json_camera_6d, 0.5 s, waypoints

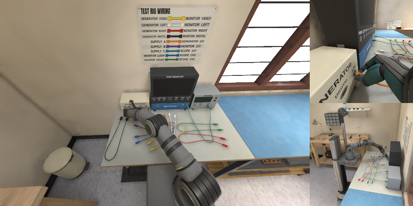R -80 46 902, -1 -3 100, 100 -1 1, 0, tips 13 33 103, 13 51 105, 6 38 52. Base. Head -3 45. Camera 718, 0 -71 -71
{"arm": {"position": [-0.080, 0.046, 0.902], "rotation": [-0.008, -0.999, -0.031, 1.000, -0.009, 0.008], "gripper": 0.000, "thumb": [0.013, 0.033, 0.103], "index": [0.013, 0.051, 0.105], "middle": [0.006, 0.038, 0.052]}, "base": [0.000, 0.000, 0.000], "head": [-0.053, 0.784]}

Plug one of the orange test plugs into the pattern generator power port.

{"arm": {"position": [-0.081, 0.044, 0.903], "rotation": [-0.021, -0.999, -0.032, 1.000, -0.022, 0.022], "gripper": 0.000, "thumb": [0.015, 0.055, 0.092], "index": [0.018, 0.023, 0.091], "middle": [0.006, 0.038, 0.052]}, "base": [0.000, 0.000, 0.000], "head": [-0.055, 0.784]}
